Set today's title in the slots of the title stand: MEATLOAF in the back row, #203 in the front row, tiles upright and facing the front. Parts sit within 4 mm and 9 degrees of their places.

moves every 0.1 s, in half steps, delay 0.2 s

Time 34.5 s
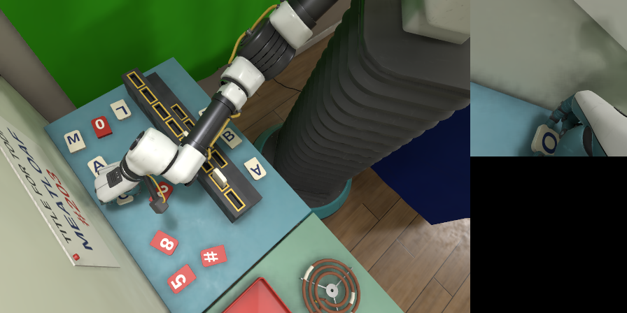C567 R448675295498600503408500461021t515522624i515572625m507544567r490540560l479540554e526612362

R503470534472458498500
R529464508464458495500m500501498r499501499l500501499
R549460490456460495500
R566456479449466490500
R574452475443474486500r500501499
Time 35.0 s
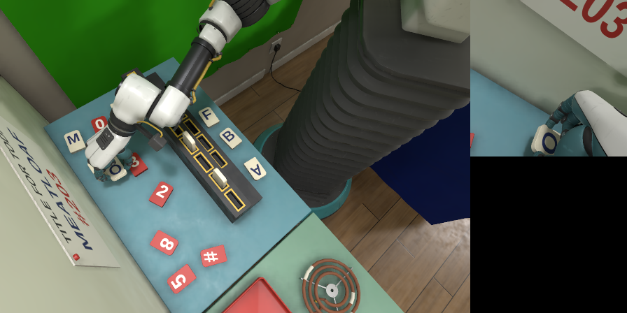C567 R444669307500599488423492437021t515521624i515571625m507544564r490541557l479541552e514604391

R572450477445484484500
R561452483449494486500
R553454488455498487500e494478528
R553452494453504482500e490472527
R550442500447512480500e492472527
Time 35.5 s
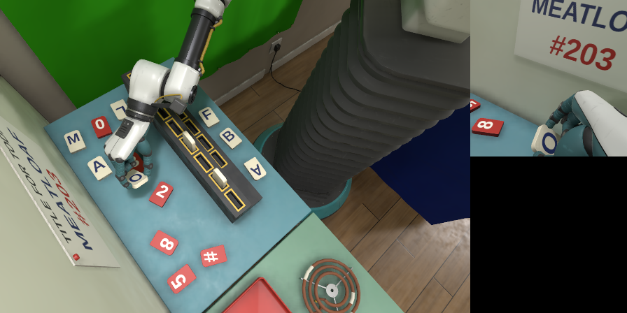C567 R461657300515582445436466431022t515521624i515571625m507545563r490543556l478542551e509595405

R543440511446522478500
R532442522444530476500
R517450537446536474500
R502458550448544472500
R493470564454550472500
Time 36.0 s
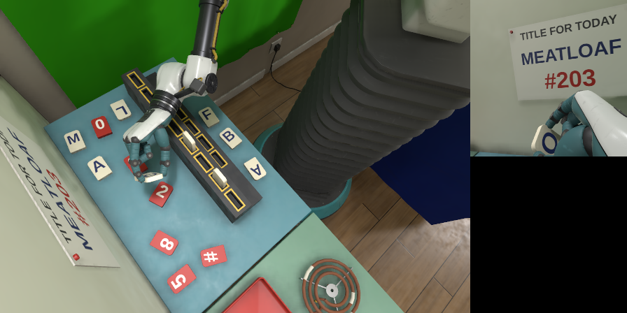C567 R471644300516548414423452459022t515521624i515571625m507545563r490543556l478542551e508589412

R490480577456556473500
R491494592460562473500
R492506604464566471500
R500518610468568472500
R510526613474568472500
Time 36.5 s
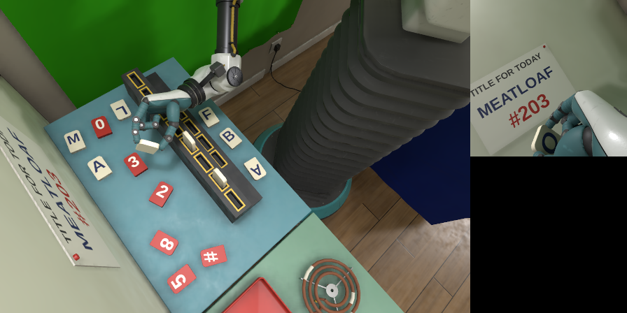C567 R468637317481511403407465515022t515521624i515571625m507545563r490543556l478542551e512590419

R518530604480562474500
R521534590484554479500
R519532562487542485500
R513530537491530489500
R507520515494516494500
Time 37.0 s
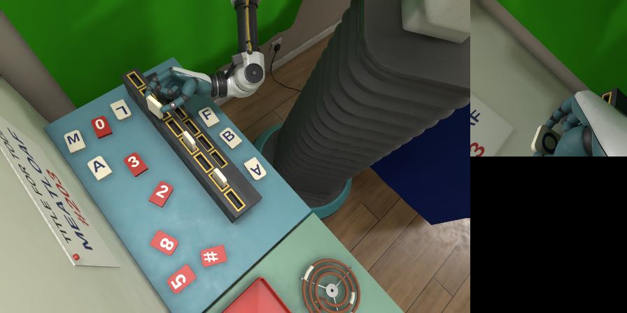C567 R468642342437503422423491563022t515521624i515571625m507545563r490543556l478542551e519596424

hold
hold
hold
hold
hold
R500496496
